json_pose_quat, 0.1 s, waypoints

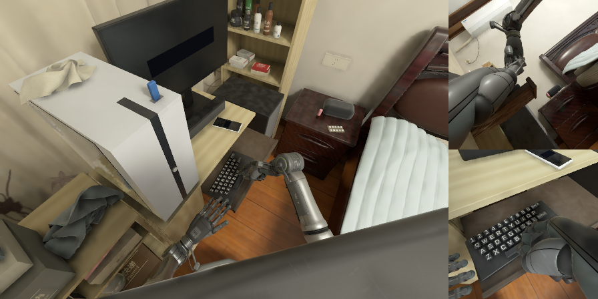R 489 -204 694, -27 47 -84, 95 -3 -32, 0, tips 39 93 112, 34 131 144, 6 48 76, -12 44 70, -26 45 65. L 423 -58 545, 50 -68 -54, -21 50 -84, 32, tips 66 -124 88, 31 -167 120, 5 -179 126, -21 -173 116, -47 -143 105. Head -13 53. Camera 126 -17 1469, 59 -13 -80, -22 -98 0
{"right": {"position": [0.489, -0.204, 0.694], "rotation": [0.276, -0.716, -0.639, -0.060], "gripper": 0.000, "thumb": [0.039, 0.093, 0.112], "index": [0.034, 0.131, 0.144], "middle": [0.006, 0.048, 0.076], "ring": [-0.012, 0.044, 0.070], "little": [-0.026, 0.045, 0.065]}, "left": {"position": [0.423, -0.058, 0.545], "rotation": [0.180, -0.221, 0.849, -0.446], "gripper": 0.032, "thumb": [0.066, -0.124, 0.088], "index": [0.031, -0.167, 0.120], "middle": [0.005, -0.179, 0.126], "ring": [-0.021, -0.173, 0.116], "little": [-0.047, -0.143, 0.105]}, "head": [-0.221, 0.918]}

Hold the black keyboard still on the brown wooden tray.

{"right": {"position": [0.489, -0.202, 0.686], "rotation": [0.280, -0.717, -0.635, -0.059], "thumb": [0.039, 0.094, 0.111], "index": [0.034, 0.130, 0.145], "ring": [-0.012, 0.045, 0.070], "little": [-0.026, 0.044, 0.066]}, "left": {"position": [0.426, -0.057, 0.525], "rotation": [0.181, -0.213, 0.866, -0.414], "gripper": 0.031, "thumb": [0.066, -0.123, 0.088], "index": [0.032, -0.170, 0.116], "middle": [0.005, -0.178, 0.126], "ring": [-0.021, -0.172, 0.115], "little": [-0.048, -0.146, 0.102]}, "head": [-0.218, 0.918]}
